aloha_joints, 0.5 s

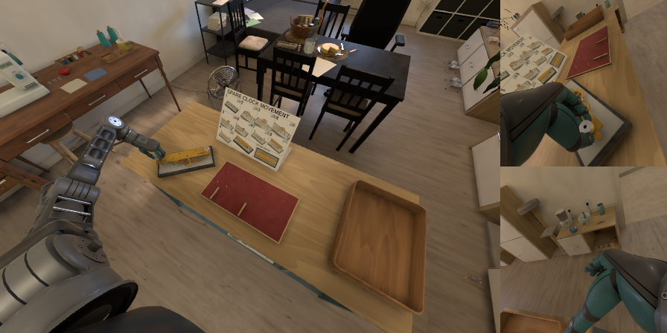R joints -56 11 68 144 54 -58 86, 255 -553 293, 78 25 -57, 9 -95 -29, 96, tips 15 -12 123, 21 106 124, 4 106 125, -13 107 122. L joints -4 59 23 50 91 -91 -104, 325 700 92, 0 0 -100, -55 84 0, 18, tips 16 -29 124, 25 -61 126, 7 -62 125, -10 -43 55. Torso joints 418. Base. Head 36 59. Camera 215 40 787, 42 31 -85, 59 -81 0
[-0.075, 1.024, 0.401, 0.868, 1.591, -1.595, -1.819, 0.19, 0.016, -0.029, 0.124, 0.025, -0.061, 0.126, 0.007, -0.062, 0.125, -0.010, -0.043, 0.055, -0.974, 0.184, 1.192, 2.509, 0.948, -1.011, 1.507, 1.00, 0.015, -0.012, 0.123, 0.021, 0.106, 0.124, 0.004, 0.106, 0.125, -0.013, 0.107, 0.122, 0.418, 0.000, 0.000, 0.000, 0.629, 1.024]

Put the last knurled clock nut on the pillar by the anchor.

[-0.459, 0.802, 0.759, 1.352, 1.398, -1.151, -0.956, 0.41, 0.016, -0.018, 0.124, 0.025, -0.074, 0.125, 0.007, -0.072, 0.125, -0.010, -0.041, 0.060, -0.974, 0.184, 1.191, 2.509, 0.947, -1.011, 1.508, 1.00, 0.015, -0.012, 0.123, 0.021, 0.106, 0.124, 0.004, 0.106, 0.125, -0.013, 0.107, 0.122, 0.418, 0.000, 0.000, 0.000, 0.628, 1.024]
